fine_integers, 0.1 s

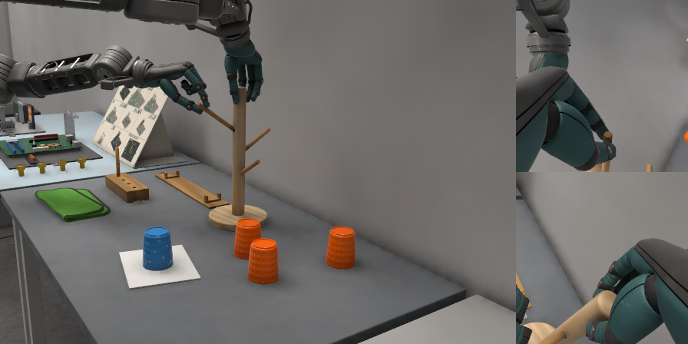R 657 -79 1097, 1 1 -100, 84 54 1, 21, tips 15 29 124, 22 67 125, 3 64 124, -12 61 121. L 564 -70 1083, 49 -47 -73, -45 58 -68, 0, tips 15 -37 124, 16 -57 125, 6 -45 64, -10 -42 57. Base. Camera 7 -1094 1262, 55 79 -27, 82 -56 2
65676,-7851,109678,14985,27562,165,2101,1508,2921,12375,2159,6668,12515,342,6376,12448,-1241,6062,12146,56368,-7041,108328,-9069,24923,-9390,0,1538,-3683,12412,1595,-5718,12537,646,-4508,6399,-992,-4237,5659,0,0,0

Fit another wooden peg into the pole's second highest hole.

65654,-7874,109578,15003,27549,152,627,1656,5334,11544,2079,4902,11919,407,5707,12180,-1243,6055,12149,56812,-7087,107928,-9064,24925,-9394,0,1630,-4438,12185,1707,-4994,12310,642,-4503,6379,-987,-4157,5704,4,-2,-4
